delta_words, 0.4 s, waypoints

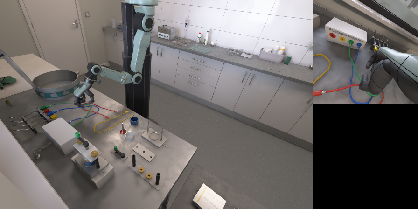R -443 663 840, 12 99 -6, -83 7 -56, 12, tips 22 34 128, 23 78 130, 8 52 89, -13 48 79. Base. Camera 745, 4 59 80, 100 -7 0

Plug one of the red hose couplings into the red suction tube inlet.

R right 97 down 32 near 9 tipnear 1 ccw 27 tipleft 5 close 1t500499500i500500500m500500500r500500500 B500500500
